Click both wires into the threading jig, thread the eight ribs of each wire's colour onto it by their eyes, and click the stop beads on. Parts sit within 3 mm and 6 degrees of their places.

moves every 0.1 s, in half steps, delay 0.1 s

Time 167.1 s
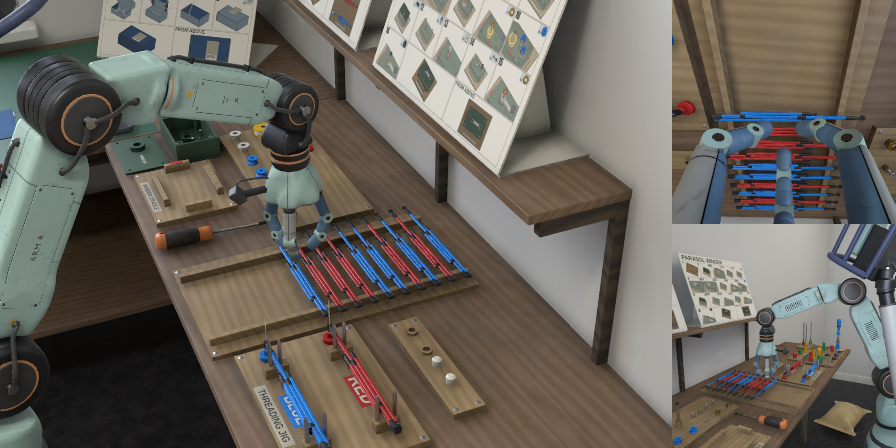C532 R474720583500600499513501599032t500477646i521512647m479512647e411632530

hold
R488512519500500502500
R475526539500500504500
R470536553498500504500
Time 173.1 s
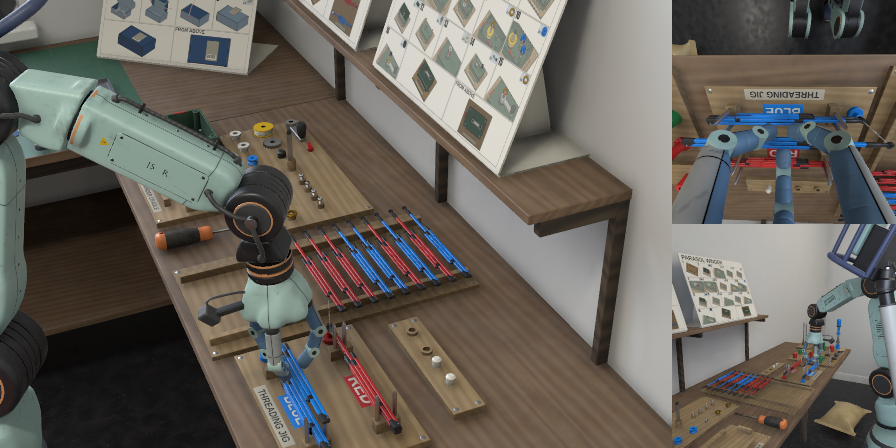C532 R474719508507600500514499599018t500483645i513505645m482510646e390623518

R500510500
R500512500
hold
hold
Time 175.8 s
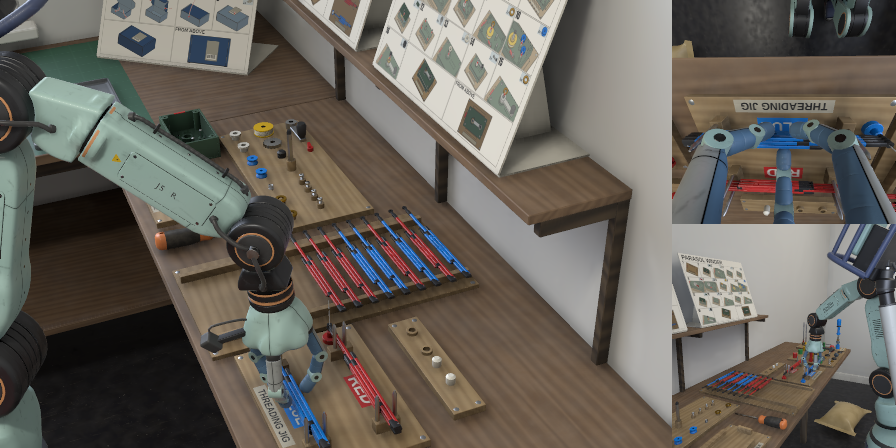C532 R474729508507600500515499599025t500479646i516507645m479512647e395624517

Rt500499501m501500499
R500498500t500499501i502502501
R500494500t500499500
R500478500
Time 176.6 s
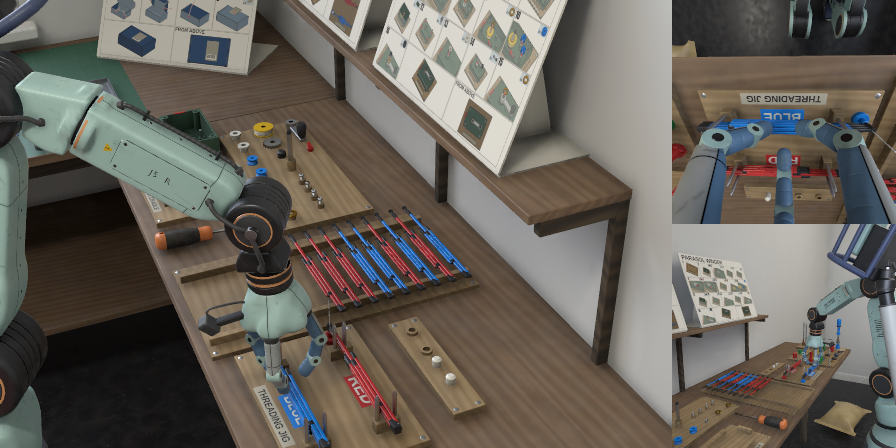C532 R474723509507600500515499599031t500476646i520511646m479512646e390623517

R509476584500500502500
R511494598502498504500
R511500600
R511502600502500502500
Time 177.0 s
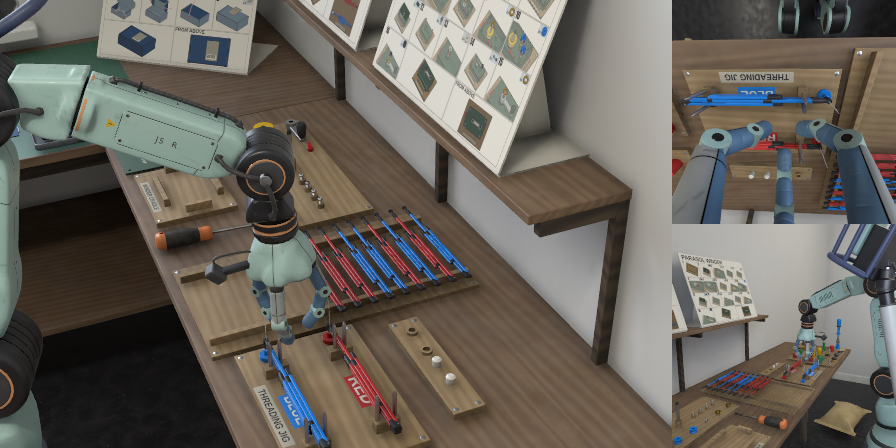C532 R475713525506600499514500599032t500476646i520512646m479512646e390623516

R511502602502500502500
R511502600
R511502598502498502500
R509502600504498504500
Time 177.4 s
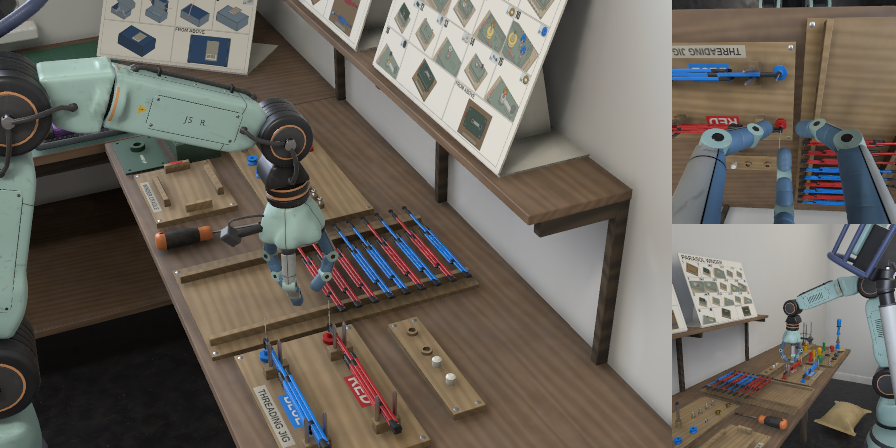C532 R477713544504600499514501599032t500476646i520512646m479512646e398625518

R511504600
R511506600502500502500
R509510598502500502500
R508522585502500502500
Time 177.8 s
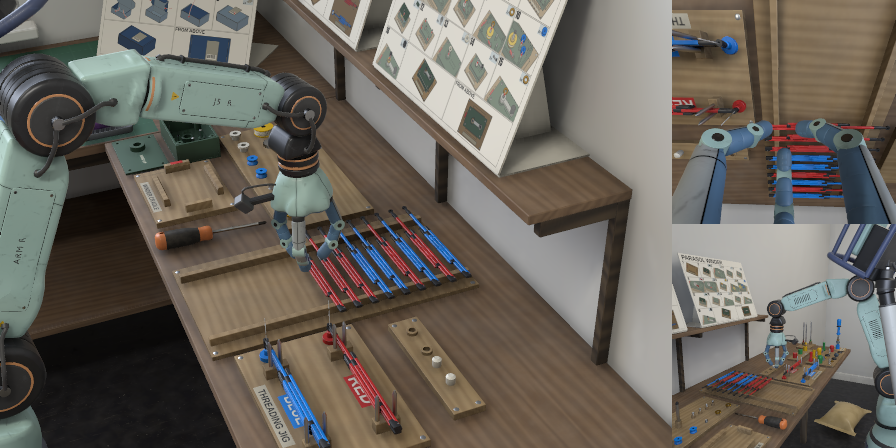C532 R479713568502600499513501599032t500476646i520512646m479512646e407629524

R508532573502500502500
R506532555
R504522535
R500512516
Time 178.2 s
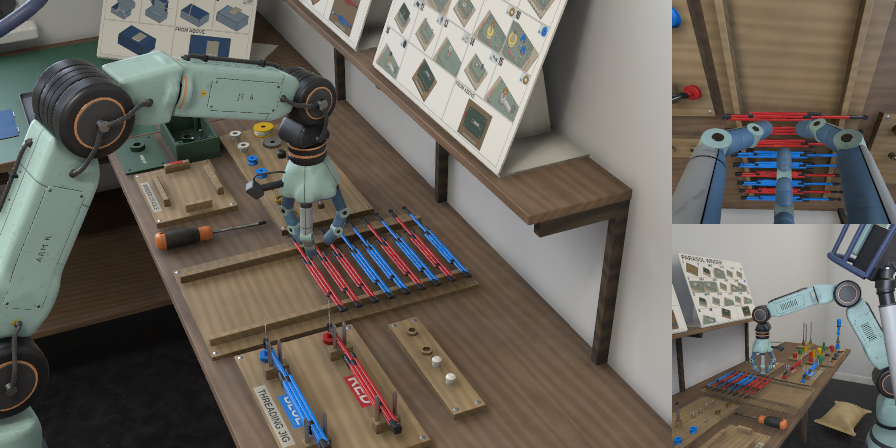C532 R481718583500600499513501599032t500476646i520512646m479512646e415634533

hold
R500500500502500500500
hold
R498502502
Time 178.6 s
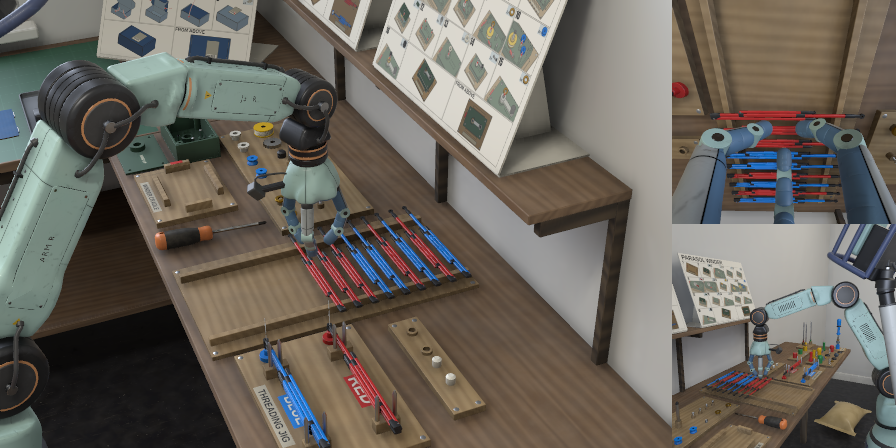C532 R481720586500600499513501599032t500476646i520512646m479512646e416635534

R488514517500500502500
R476526536500500504500
R468536551498500504500
R464538554498500504500
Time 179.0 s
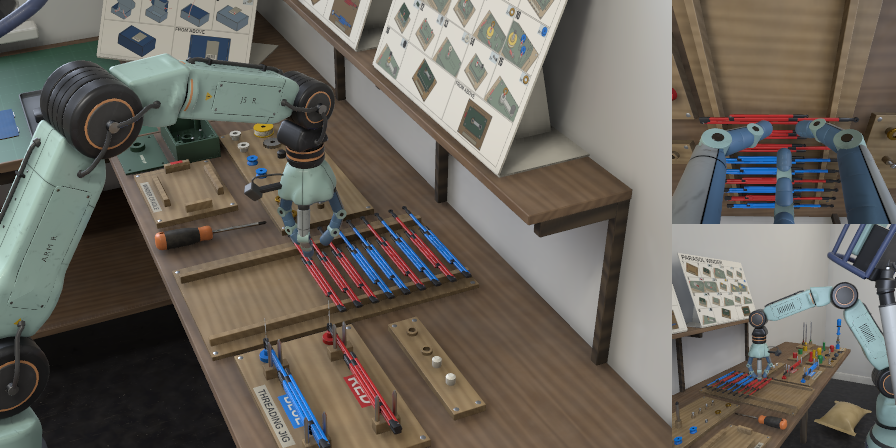C532 R479722589499600500513500599032t500476646i520512646m479512646e417636536

R469532545499500506500
R480522530
R490520515500500502500
R492518501
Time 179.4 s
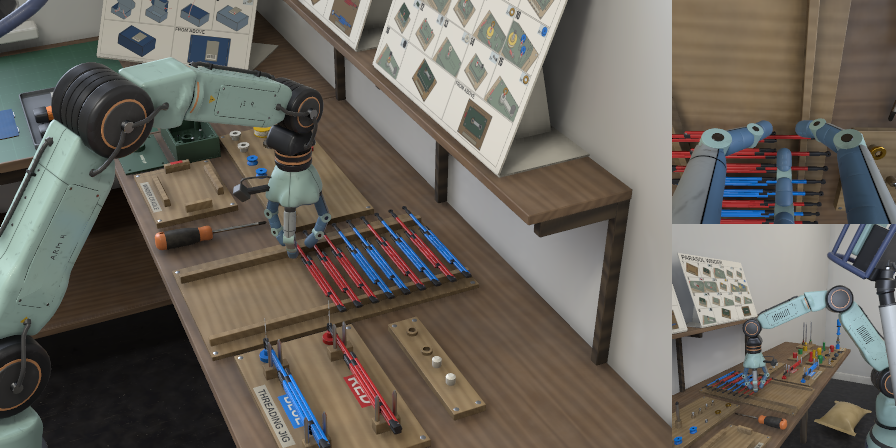C532 R472729599496600498513503599032t500476646i520512646m479512646e419639541

R472510485500488502500
R453502473500478500500
R475498475500476500500
R510500483500480500500
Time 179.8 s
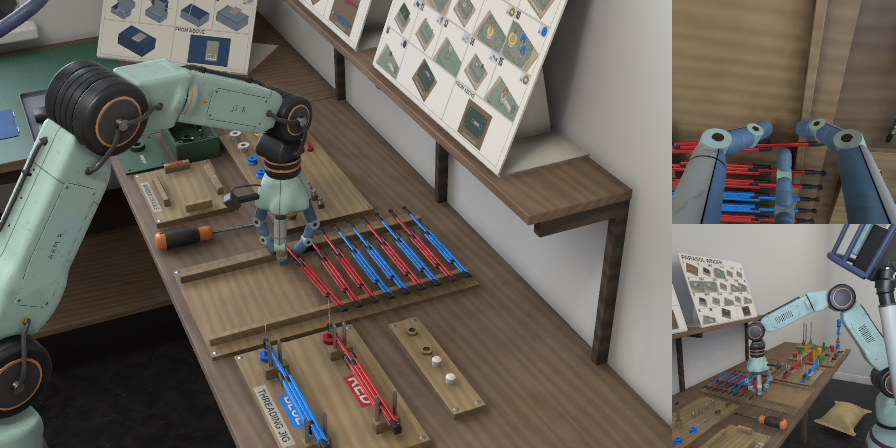C532 R466732597496600497505503600032t500476646i520512646m479512646e416637539

R529508479502488496500
R530510465505496493500
R532506449505500493500
R534504446
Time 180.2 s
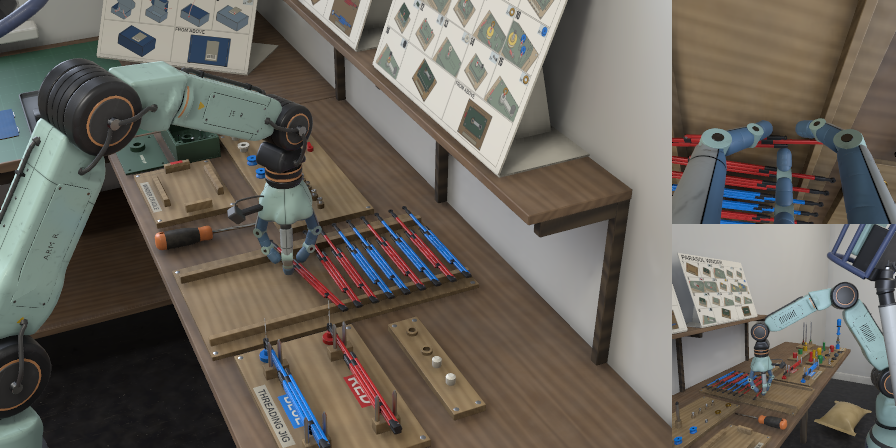C532 R470733592498600499495501600032t500476646i520512646m479512646e415635536

R522502464
hold
R500500500
hold
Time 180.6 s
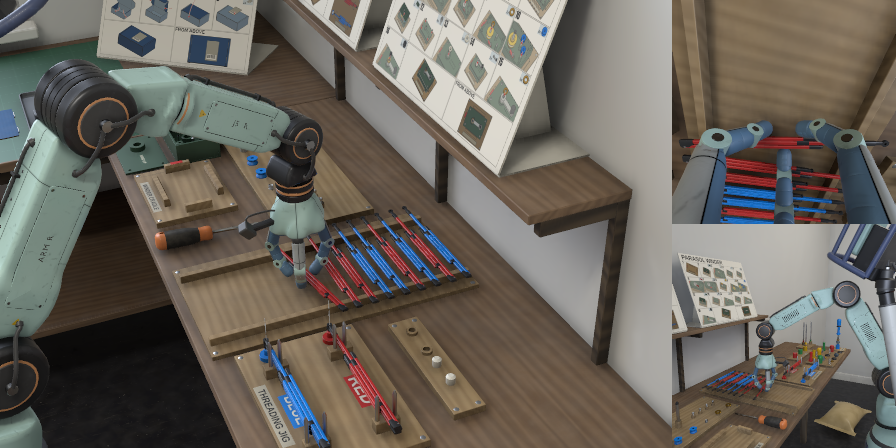C532 R475734584500600500496500600032t500476646i520512646m479512646e415634533

Rt500504500i496498500m504498500
hold
Rt500504500i496498500m504498500
Rt500504500i496497500m504497500
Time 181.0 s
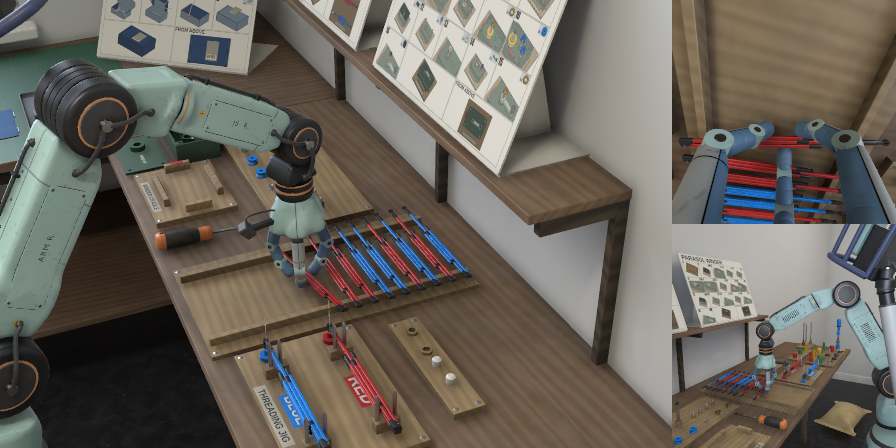C532 R475734584500600500496500600026t500479646i518511646m482511646e415634533

Rt500505500i496497500m499500500
Rt500505500i501500500m499500500
Rt500506500
R502502500t500501499i498499499m503498499
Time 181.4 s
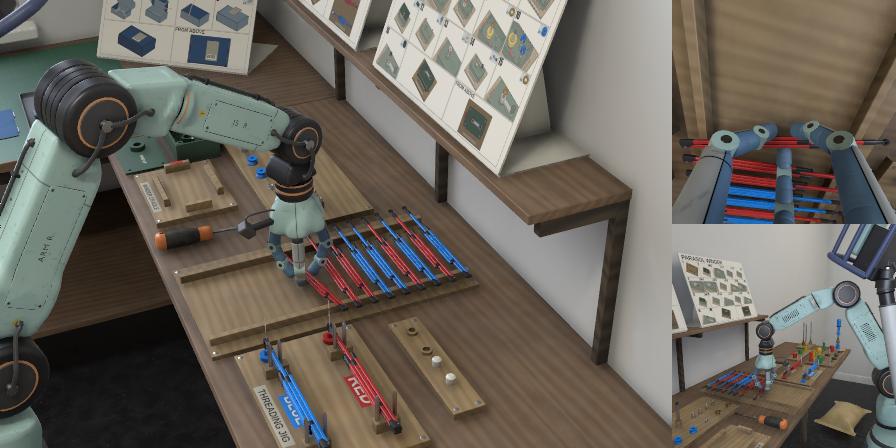C532 R475734584500600500496500600022t500483647i515508647m481511647e415634533

Rt500503498i492496497m508495496
R500500500m509495496
R500498500
R500486498t500503499i496500499m507496498
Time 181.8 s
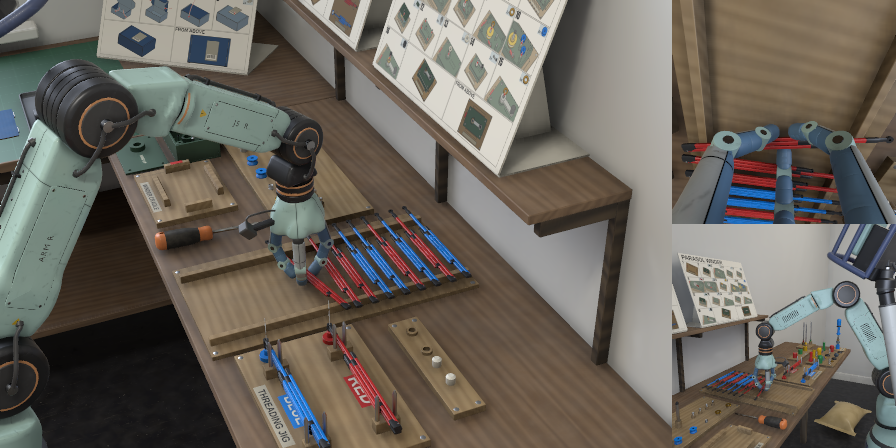C532 R475734584500600500496500600017t500485646i513506645m482511646e415635533

R500470498i497501499
R500446498
R503428492i496502499m507495497
R512422467500504500500
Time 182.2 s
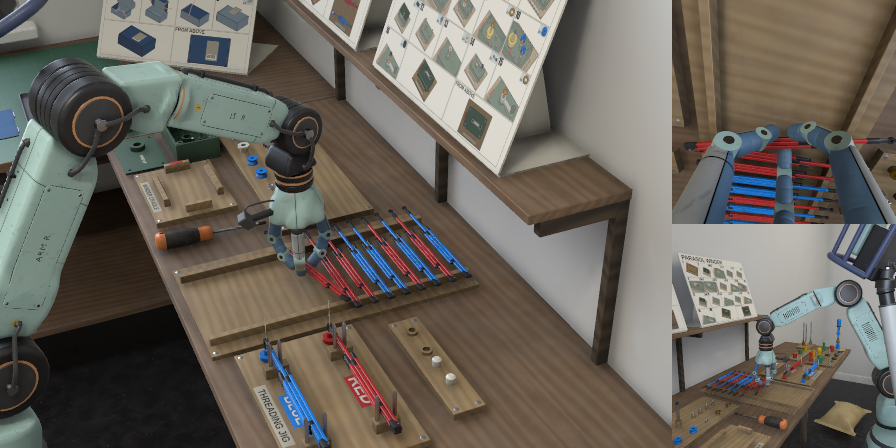C532 R475727584500600500496500600017t500486646i513506645m482511647e414633532

R521428442500506498500
R528454417500508498500
R534482399500508498500
R536496393500508498500
